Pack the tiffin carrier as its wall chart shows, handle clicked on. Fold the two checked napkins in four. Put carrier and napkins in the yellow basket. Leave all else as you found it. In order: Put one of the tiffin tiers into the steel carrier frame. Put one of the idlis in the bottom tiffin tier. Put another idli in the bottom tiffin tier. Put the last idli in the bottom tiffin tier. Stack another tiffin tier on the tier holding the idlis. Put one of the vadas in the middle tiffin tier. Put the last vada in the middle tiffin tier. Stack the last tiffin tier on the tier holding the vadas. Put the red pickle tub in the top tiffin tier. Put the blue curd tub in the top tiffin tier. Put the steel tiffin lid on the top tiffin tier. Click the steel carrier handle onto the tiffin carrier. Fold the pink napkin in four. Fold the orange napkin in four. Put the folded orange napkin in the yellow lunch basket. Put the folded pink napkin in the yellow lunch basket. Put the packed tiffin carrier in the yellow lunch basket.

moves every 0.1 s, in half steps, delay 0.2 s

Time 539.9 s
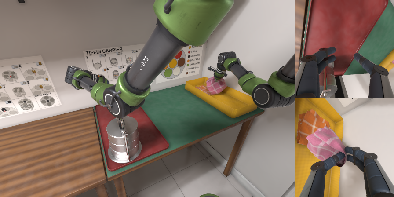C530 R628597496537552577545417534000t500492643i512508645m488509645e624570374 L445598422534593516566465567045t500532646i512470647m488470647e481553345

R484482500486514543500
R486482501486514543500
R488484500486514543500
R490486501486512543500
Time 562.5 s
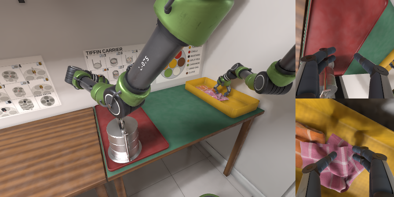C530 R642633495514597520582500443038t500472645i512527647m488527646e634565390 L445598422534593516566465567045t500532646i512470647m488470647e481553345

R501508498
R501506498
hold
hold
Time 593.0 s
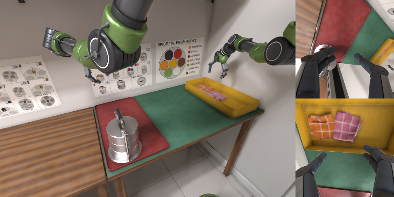C530 R617588487497600507553508415087t500447646i512551647m488552647e628529382 L439560414532593516564466569045t500532646i512470647m488470647e480515342

R421460414492480498500t500512500i500488500m500488500 L475500461499494502500
R421462414493480496500t500502500i500499500m500498500 L475500461499496502500
R418464415495478497500t500511498i500492499m500492499 L474502458499496502500
R414466418495476497500t500503500i500496500m500497500 L473502460499494502500
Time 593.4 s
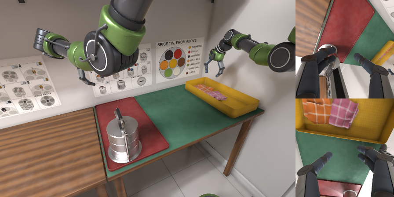C530 R604581473498600503562503422059t500461646i512537647m488539647e625532372 L435561409531594517561467571045t500532646i512470647m488470647e479516339

R412470421496474500500t500504500m500495500 L473502460499494502500
R409476423497472501500t500511498i500491499m500491499 L475502461499494502500
R406480427497470501500t500500501i500499500m500498500 L475502461499494502500
R404484427497468501500t500498500i500501500 L475502461498494503500
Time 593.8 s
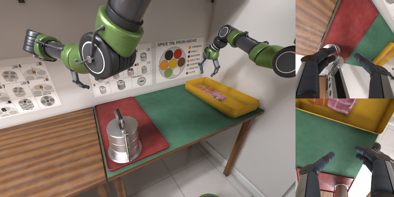C530 R590576459500600501572500431050t500466645i512533647m488534647e624534364 L430561402530594517560467573045t500532646i512470647m488470647e477516336

R403486429499468502500 L475500461
R400486430499466502500 L475500461499496502500
R401488428499466502500t500499500 L473500463499496502500
R400486430499468502500 L473500460499494502500
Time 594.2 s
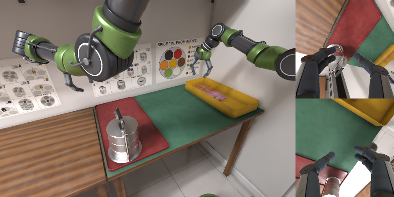C530 R573573447500600500583500445049t500466645i512532646m488532647e623534360 L425562396528594517558469575045t500532646i512470647m488470647e476516333

R402486431499468502500 L475502461499494502500
R402486431499468502500 L475502461499494502500
R402488431500468500500 L475502461499494502500
R402488431500468500500 L475500461497494501500
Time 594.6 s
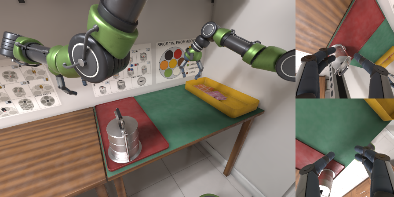C530 R556571436500600500592500462049t500466645i512532646m488533647e621534360 L420563390527595518556469577045t500532646i512470647m488470647e475516330

R402486431499468502500 L475500461497494501500
R403486429499468502500 L475500461498496503500
R403486429499468502500 L475500461498496503500
R403486429499468502500 L475500461499494502500
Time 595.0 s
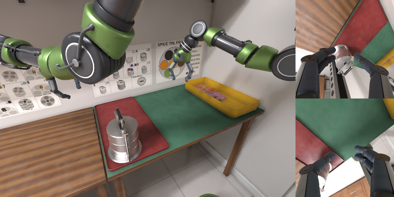C530 R539569425501600500598499479049t500466645i512532646m488533647e617534361 L415563383526595518553471580045t500532646i512470647m488470647e473515328

R402486431499468502500 L475500461499494502500
R400486430499468502500 L475502461499494502500
R400486430499466502500 L475502461499494502500
R403486429499466502500 L475502461499494502500
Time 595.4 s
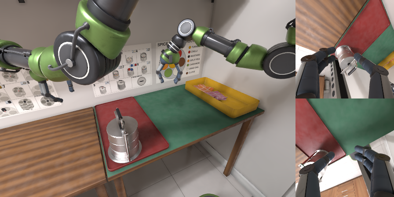C530 R523567413500600500600500498049t500466645i512532646m488533647e610532364 L411564377524595518551472581045t500532646i512470647m488470647e471515326

R404488427499468502500 L475500461
R404490427499470502500 L475500461499496502500
R405492426499474502500 L475500461498494503500
R406496424501478503500 L473500463
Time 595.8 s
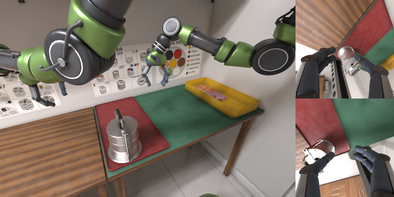C530 R506565402500600500599500517049t500466645i512532646m488533647e600530366 L406564371523596518549472583045t500532646i512470647m488470647e468513323

R407498422502482501500 L475500461499494502500
R407502422500486500500 L475500461499494502500
R407504422499486502500 L475502461499494502500
R408506421499486502500 L475500461499494502500
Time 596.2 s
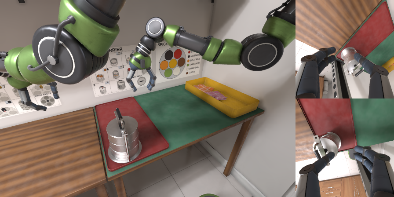C530 R490565389500600500596500529049t500466645i512532646m488533647e589525366 L401565365522596518546474585045t500532646i512470647m488470647e466512321

R410510422499486502500 L476500462499496502500
R418528427499488502500 L476500462499494502500
R432546438501490503500 L476500462
R457554460 L479500469498496503500
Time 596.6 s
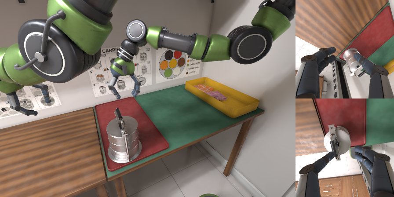C530 R474567376501600500593499536049t500466645i512532646m488533647e576519364 L396565358520596518544474586045t500532646i512470647m488470647e463510318

R479550480 L487498476
R495534492 L497498486499498502500
L501496494
hold
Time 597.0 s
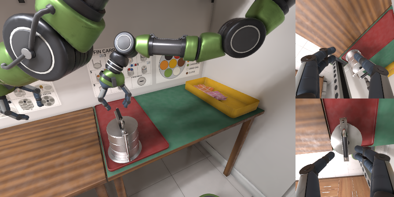C530 R466575370500600500592500540049t500466645i512532646m488533647e568514362 L392566353519597518542475587045t500532646i512470647m488470647e460508316

R505500499500500500500
hold
R503498499
hold
hold
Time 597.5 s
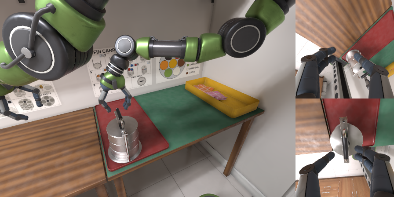C530 R466577370500600500592500540049t500466645i512532646m488533647e568513362 L392566353519597518542476587045t500532646i512470647m488470647e460508316

hold
hold
R505498499 L507496500
R505498499
hold
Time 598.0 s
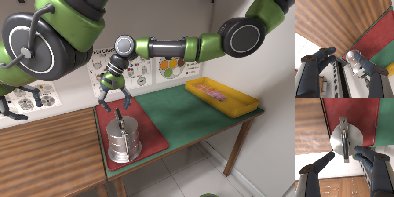C530 R466577370500600500592500540049t500466645i512532646m488533647e568513362 L392566353519597518542476587045t500532646i512470647m488470647e460508316

hold
R504504500
R505510499
R505520499500502500500
R505526499
